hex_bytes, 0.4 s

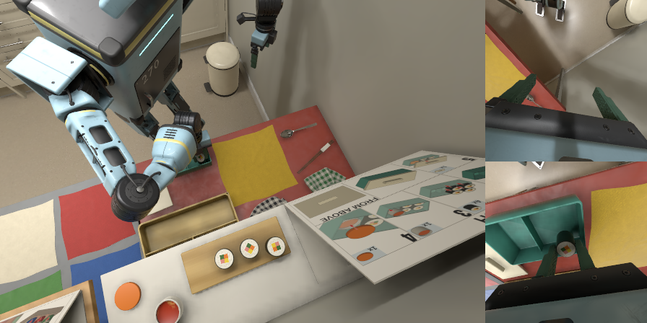R -134 899 329, 9 97 -23, 93 0 36, 35. L 99 732 701, 0 100 -1, 45 1 89, 110. Base. Camera 964, 4 94 33, 100 -4 0

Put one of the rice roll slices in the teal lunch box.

83A8018FA800800800B35800800800800800800000800800800
